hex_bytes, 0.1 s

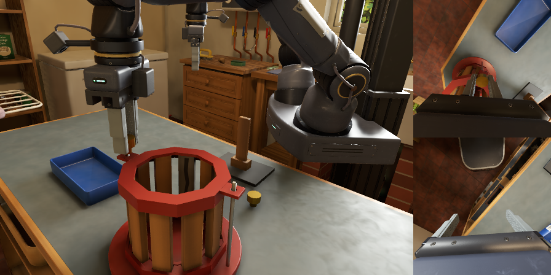R -31 158 991, 0 100 0, -1 0 -100, 110. L -120 188 414, 0 100 0, 18 0 98, 26. Base. Camera 1180, 1 40 92, 100 -3 0

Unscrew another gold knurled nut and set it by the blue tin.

8008008008008008000008008008007FD7FE68ADB3800800800
